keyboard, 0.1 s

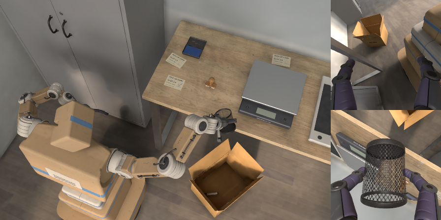R 259 1403 694, 43 78 46, -90 42 13, 72, tips 0 -47 146, 0 42 146. L -434 1715 842, 70 62 -37, -64 30 -70, 126, tips 0 75 146, 0 -74 147. Camera 2439, -2 88 47, 100 2 0

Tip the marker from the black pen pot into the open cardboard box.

R> a11 f1 w15 i3 e1 j2 x15
